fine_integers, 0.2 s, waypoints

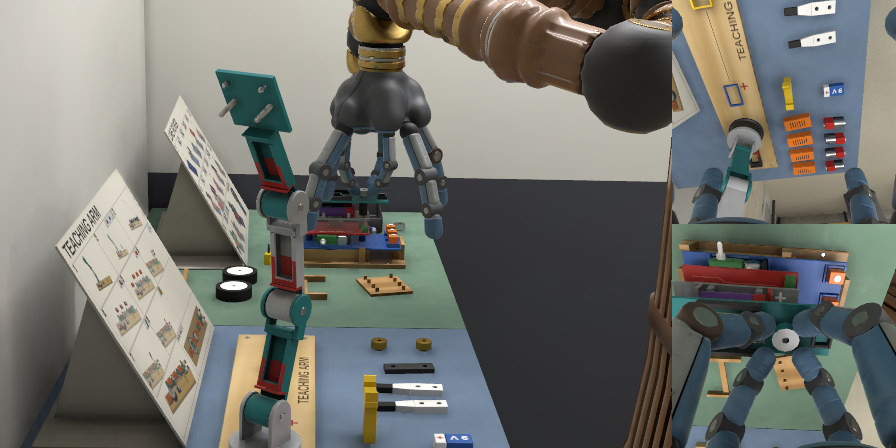R 495 -355 153, 0 0 -100, -78 62 0, 28, tips 0 -24 178, 25 -1 178, 0 24 179, -24 0 178. L 480 333 287, 0 0 -100, -78 -63 0, 195, tips 0 110 179, 110 0 179, 0 -110 179, -110 0 179. Base. Camera 506 1751 652, 2 -96 -27, -100 -2 2
49465,-35513,15257,13628,-28303,59,2835,0,-2395,17835,2482,-73,17841,25,2400,17863,-2420,-31,17850,47980,33309,28661,28301,-13556,35,19540,0,10975,17883,10983,0,17879,0,-10982,17880,-10983,2,17879,0,0,0

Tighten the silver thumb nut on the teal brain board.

49424,-35587,15225,19102,-24930,59,2928,0,-2430,17835,2496,-84,17820,25,2479,17861,-2489,-31,17841,47954,33271,28698,28307,-13557,39,19540,0,10979,17881,10985,0,17878,0,-10986,17877,-10984,2,17878,9,-7,-2
